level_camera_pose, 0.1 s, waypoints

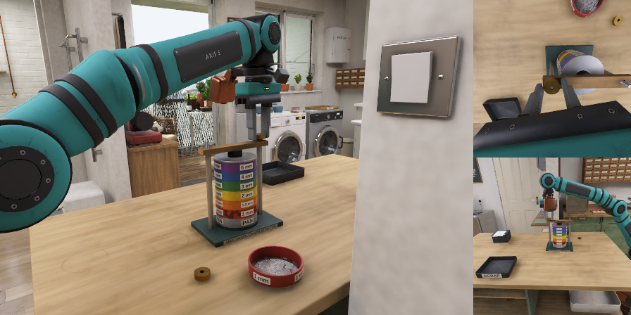R 51 119 736, 0 100 -1, -71 -1 -70, 36. Base. Camera 342, -1 23 97, 100 2 0
R513530434500600499429499430036 B500500500

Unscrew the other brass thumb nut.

R513530434500600500400500505036
